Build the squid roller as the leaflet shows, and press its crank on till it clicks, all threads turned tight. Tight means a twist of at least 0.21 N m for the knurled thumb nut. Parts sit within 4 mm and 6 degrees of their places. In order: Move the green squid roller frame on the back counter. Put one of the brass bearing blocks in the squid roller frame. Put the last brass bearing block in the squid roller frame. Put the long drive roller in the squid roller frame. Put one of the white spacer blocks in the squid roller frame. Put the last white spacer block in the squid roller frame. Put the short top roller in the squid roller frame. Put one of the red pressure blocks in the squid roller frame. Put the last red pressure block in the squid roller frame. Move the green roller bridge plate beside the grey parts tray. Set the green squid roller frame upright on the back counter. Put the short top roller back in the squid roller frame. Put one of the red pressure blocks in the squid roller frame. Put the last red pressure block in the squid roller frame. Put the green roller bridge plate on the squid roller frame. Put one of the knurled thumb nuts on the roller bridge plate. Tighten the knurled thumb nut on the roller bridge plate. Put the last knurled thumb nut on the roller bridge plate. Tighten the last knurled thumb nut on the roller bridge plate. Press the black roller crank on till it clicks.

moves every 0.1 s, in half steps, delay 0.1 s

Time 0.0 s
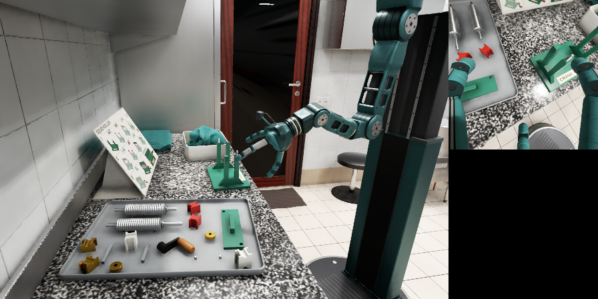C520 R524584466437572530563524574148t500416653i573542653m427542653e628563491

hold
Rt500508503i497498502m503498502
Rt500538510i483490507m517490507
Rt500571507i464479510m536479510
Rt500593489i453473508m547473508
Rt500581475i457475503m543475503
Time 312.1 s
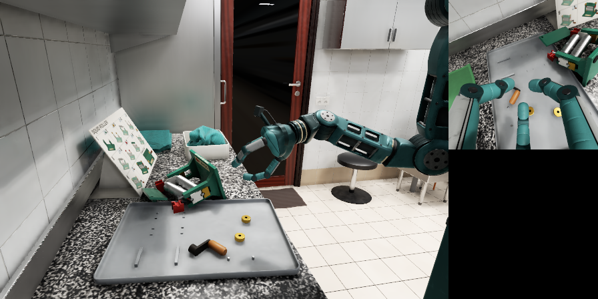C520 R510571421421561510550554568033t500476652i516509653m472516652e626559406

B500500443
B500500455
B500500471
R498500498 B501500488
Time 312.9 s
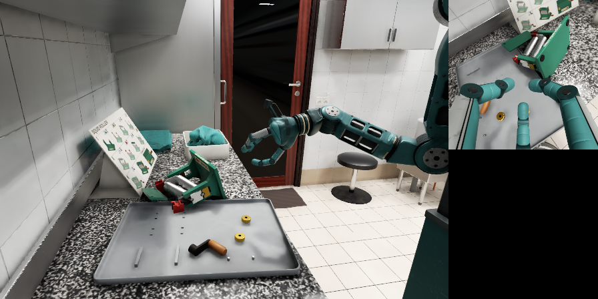C520 R518571445424560525562554557033t500476652i516509653m472516652e629559410

B553500500
B559500500
B562500499
B561500499
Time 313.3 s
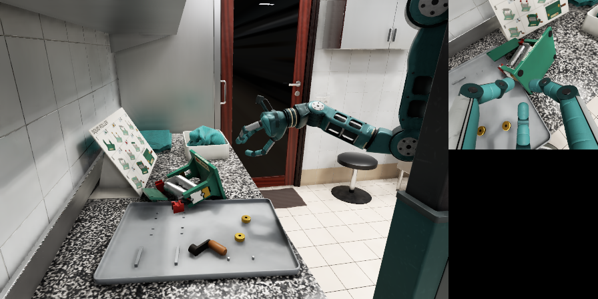C520 R515571469424561525562554557033t500476652i516509653m472516652e626559432

B557500499
B550500500
B540500500
B527500500
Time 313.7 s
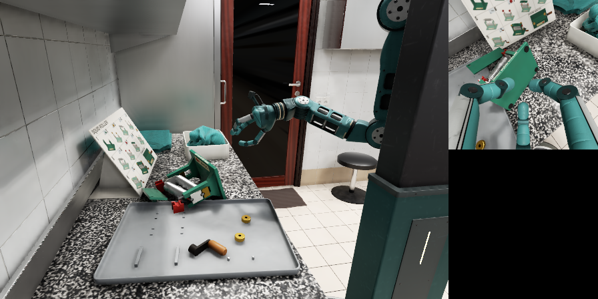C520 R512571494424561525562554557033t500476652i516509653m472516652e622559456

B514500500
hold
hold
hold
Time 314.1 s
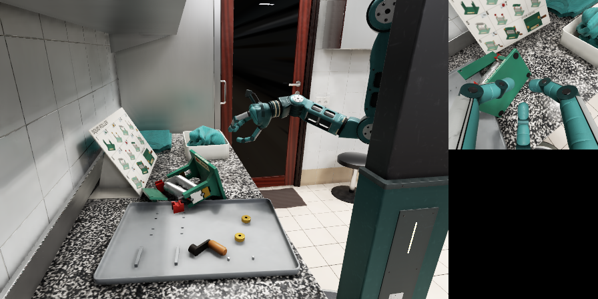C520 R510571502424561525562554557033t500476652i516509653m472516652e621559464

hold
hold
hold
R500510500e500510500
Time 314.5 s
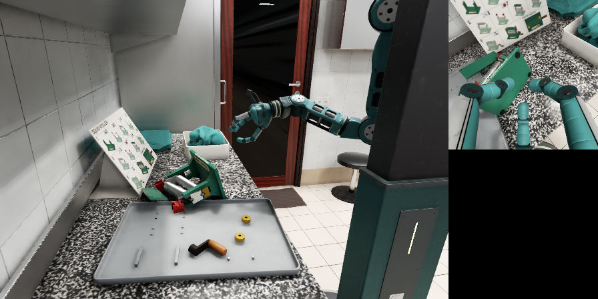C520 R511571501424561525562554557033t500476652i516509653m472516652e621559464

R500522496e500524500
R500536498e500536500
R500548500e502540500
R500552502e502542498
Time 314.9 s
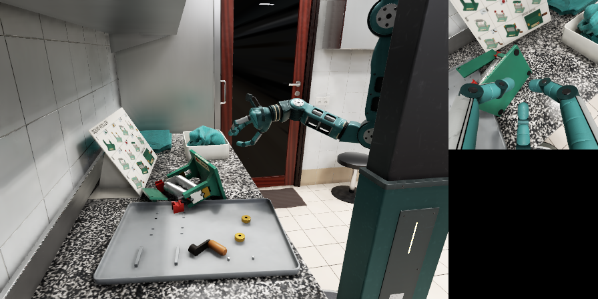C520 R511576500424561525562554557033t500476652i516509653m472516652e621563464

R500548502e502542500
R500542500e500542500
R502540498e500542500
R500540498e500542500
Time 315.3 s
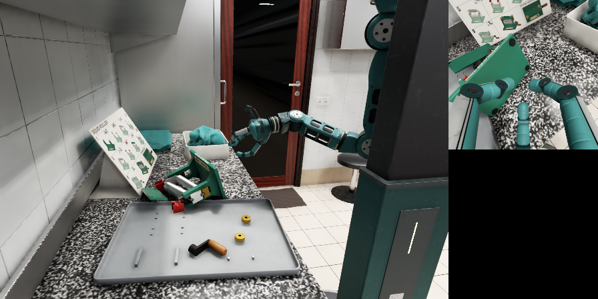C520 R510587501424561525562554557033t500476652i516509653m472516652e621573464

R500542500e500542500
R500540502e500542500
R500534502e498542500
R500524500e498538502
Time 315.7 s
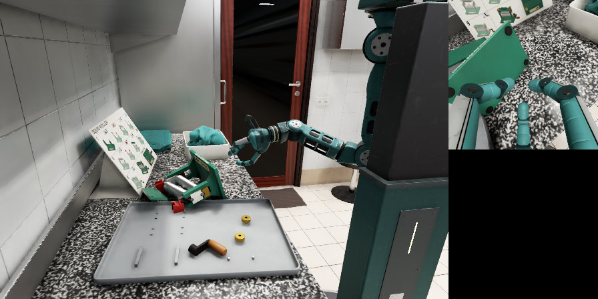C520 R511596501424561525562554557033t500476652i516509653m472516652e621582464

hold
hold
hold
hold
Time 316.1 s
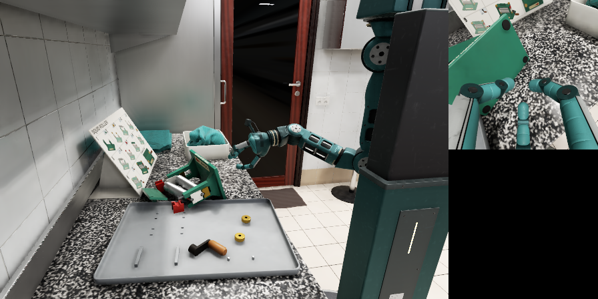C520 R511598501424561525562554557033t500476652i516509653m472516652e621587464

hold
R488496497498496496500
R474488491496492494500
R461482488491488490500
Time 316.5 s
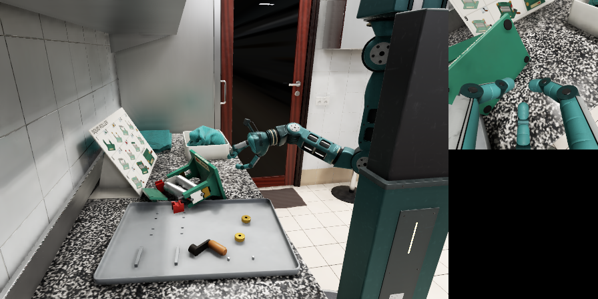C520 R509598500425562523562554558033t500476652i516509653m472516652e620587464

R455480486491488486500
R445474485489488479500
R437470483487488473500
R431466484482490463500
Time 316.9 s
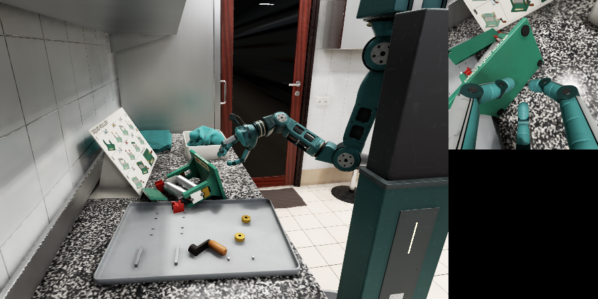C520 R498593497432572511563550559033t500476652i516509653m472516652e606586472

R429464482482494455500
R433466479481502451500
R443472477483508451500
R459480476486510455500
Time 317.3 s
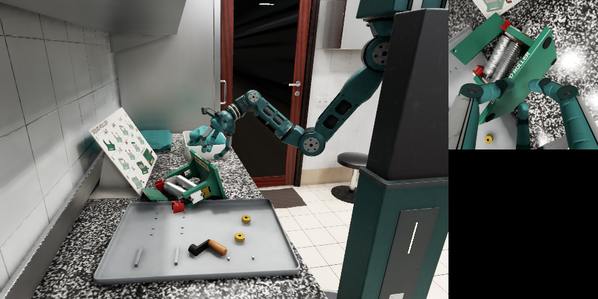C520 R484587492460592499577534554033t500476652i516509653m472516652e578575481

R471490477490510462500
R479504481495510472500
R487512487497508480500
R494510492497504488500
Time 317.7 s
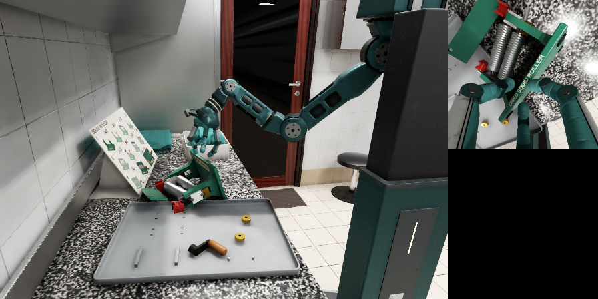C520 R479586488485599494587516547033t500476652i516509653m472516652e560563483

hold
hold
hold
Rt500502500i512507500m498501500
